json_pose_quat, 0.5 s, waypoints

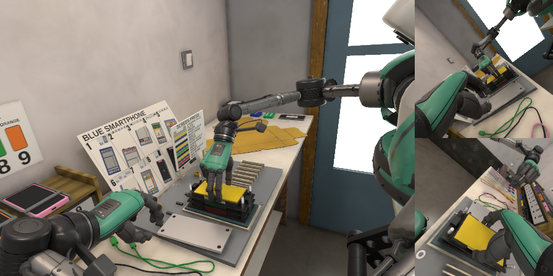R 475 39 85, -1 3 -100, 0 100 3, 60, tips 16 10 124, 24 85 125, 7 85 125, -10 43 56, -22 42 50. L 506 293 155, 1 -50 -86, 1 86 -50, 17, tips 15 -31 125, 23 -63 125, 6 -63 125, -10 -41 66, -21 -39 59. Base. Camera 198 558 494, 47 -79 -38, -87 -48 -9
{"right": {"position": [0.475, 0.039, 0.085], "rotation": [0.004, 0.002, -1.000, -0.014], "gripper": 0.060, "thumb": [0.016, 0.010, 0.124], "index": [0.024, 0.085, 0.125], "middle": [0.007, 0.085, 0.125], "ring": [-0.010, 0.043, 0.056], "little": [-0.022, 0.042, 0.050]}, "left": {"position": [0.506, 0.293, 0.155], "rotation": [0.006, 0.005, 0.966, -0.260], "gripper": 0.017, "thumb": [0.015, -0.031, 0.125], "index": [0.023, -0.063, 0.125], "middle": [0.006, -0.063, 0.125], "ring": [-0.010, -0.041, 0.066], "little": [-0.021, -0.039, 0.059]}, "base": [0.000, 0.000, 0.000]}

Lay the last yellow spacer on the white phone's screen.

{"right": {"position": [0.475, 0.040, 0.082], "rotation": [0.013, 0.004, -1.000, -0.014], "gripper": 0.045, "thumb": [0.018, 0.045, 0.117], "index": [0.023, 0.067, 0.123], "middle": [0.006, 0.067, 0.121], "ring": [-0.011, 0.042, 0.056], "little": [-0.021, 0.041, 0.051]}, "left": {"middle": [0.006, -0.062, 0.125], "ring": [-0.010, -0.040, 0.065], "little": [-0.022, -0.040, 0.059]}}
